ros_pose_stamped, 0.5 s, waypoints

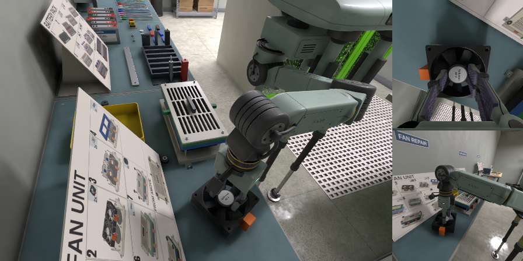R 580 431 64, 0 0 -100, 44 -90 0, 44. Base. Camera 768 625 513, -29 -65 -70, -94 31 9
pose: {position: {x: 0.5803, y: 0.4311, z: 0.0637}, orientation: {x: 0.975, y: 0.224, z: -0.001, w: 0.000}}
gripper: {position: 0.0441}
base: {forward: 0.0000, left: 0.0000, turn_left: 0.000}

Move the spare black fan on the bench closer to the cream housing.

pose: {position: {x: 0.5928, y: 0.4083, z: 0.0676}, orientation: {x: 0.840, y: 0.542, z: -0.001, w: 0.001}}
gripper: {position: 0.0348}
base: {forward: -0.0002, left: 0.0003, turn_left: 0.000}
